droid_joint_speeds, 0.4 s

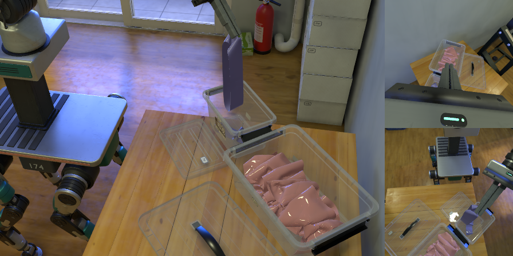R joints 9 37 31 85 104 -56 97, 717 -18 485, 57 -48 -67, -65 -76 0, 2. Torso joints 292. Camera 870 -1192 1215, -18 71 -68, 98 21 -3

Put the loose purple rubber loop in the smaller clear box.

[-0.19, 0.34, 0.01, -0.21, 0.06, -0.06, 0.05, 0.96, 0.000]
